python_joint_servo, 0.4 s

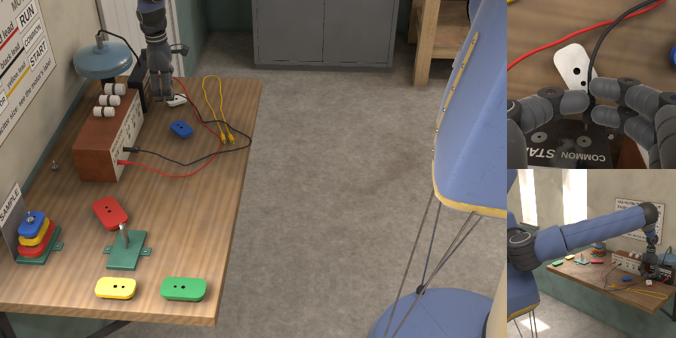R joints 104 23 -126 71 -66 23 36, 937 -226 47, -4 0 -100, -22 97 1, 0, tips 0 -14 159, 15 7 161, -15 11 160. Torso joints 627. Base. Camera 233 1197 1057, 23 -73 -64, -96 -27 -4
arm.servo_j([1.816, 0.397, -2.202, 1.245, -1.153, 0.403, 0.628])
arm.gripper.move(0.000)
arm.move_thumb(0.000, -0.014, 0.159)
arm.move_index(0.015, 0.007, 0.161)
arm.move_middle(-0.015, 0.011, 0.160)
torso.move(0.627)
base.move(0.000, 0.000, 0.000)

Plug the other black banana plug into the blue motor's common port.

arm.servo_j([1.802, 0.356, -2.214, 1.168, -1.169, 0.436, 0.599])
arm.move_thumb(0.000, -0.002, 0.151)
arm.move_index(0.015, -0.004, 0.155)
arm.move_middle(-0.015, 0.000, 0.154)
